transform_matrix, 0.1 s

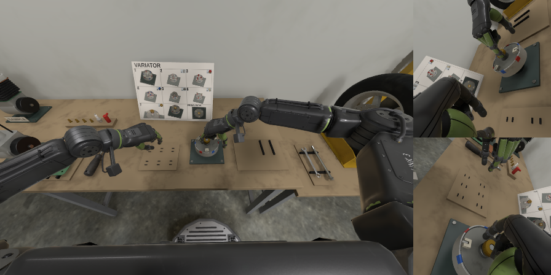R 442 -33 878, 0 0 -100, 25 97 0, 55, tips 15 -1 124, 15 95 126, 6 43 74, -10 40 66, -21 39 60. L 416 197 909, 30 -8 -95, -54 80 -24, 8, tips 15 -31 124, 15 -63 125, 6 -44 74, -10 -40 66, -21 -39 60. Base. Head -1 51. Camera 98 0 1352, 62 -1 -78, -2 -100 0
right matrix: -0.969 0.249 0.001 0.442 0.249 0.969 -0.001 -0.033 -0.001 0.000 -1.000 0.878; gripper: 0.055; thumb: 0.015 -0.001 0.124; index: 0.015 0.095 0.126; middle: 0.006 0.043 0.074; ring: -0.010 0.040 0.066; little: -0.021 0.039 0.060
left matrix: -0.783 -0.543 0.303 0.416 -0.589 0.804 -0.082 0.197 -0.199 -0.243 -0.949 0.909; gripper: 0.008; thumb: 0.015 -0.031 0.124; index: 0.015 -0.063 0.125; middle: 0.006 -0.044 0.074; ring: -0.010 -0.040 0.066; little: -0.021 -0.039 0.060
base: 0.000 0.000 0.000
head: -0.016 0.897

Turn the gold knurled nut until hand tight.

right matrix: -0.969 0.249 0.002 0.442 0.249 0.969 0.000 -0.034 -0.002 0.001 -1.000 0.878; thumb: 0.015 0.000 0.125; index: 0.015 0.094 0.126
left matrix: -0.783 -0.543 0.304 0.416 -0.589 0.804 -0.081 0.197 -0.200 -0.243 -0.949 0.909; index: 0.015 -0.064 0.126
